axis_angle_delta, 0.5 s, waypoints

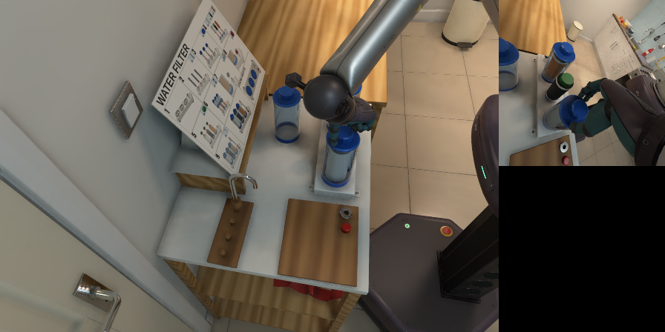R 430 -4 222, 0 0 -100, -57 -82 0, 55, tips 15 12 125, 24 81 125, 6 82 125, -10 41 64, -21 39 58. Base. Camera 484 546 868, 19 -54 -82, -98 -20 -9

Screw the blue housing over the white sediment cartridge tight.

position: 0.1 -0.1 0.1; rotation: 0.00 -0.01 1.00 67.8; gripper: 5.5; thumb: 0.0 0.0 0.0; index: 0.0 0.1 0.0; middle: 0.0 0.1 0.0; ring: 0.0 -0.1 0.2; little: 0.0 0.0 0.1
base: 0.0 0.0 0.0
